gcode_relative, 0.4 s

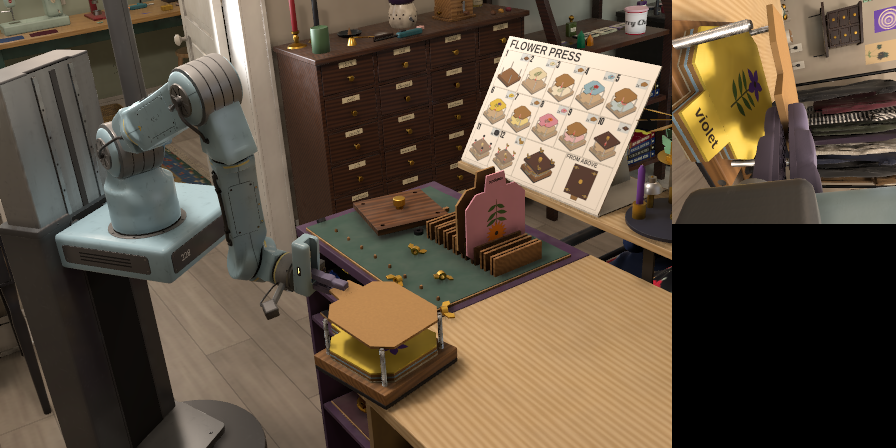R 592 -160 111, 98 -15 -11, 11 -5 99, 4. Base. Camera 1143 -1207 788, -42 80 -42, 90 42 -10

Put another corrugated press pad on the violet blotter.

G91 G1 X-0.3 Y0.1 Z-38.0 A-0.3 B-0.6 C0.0 S0.0
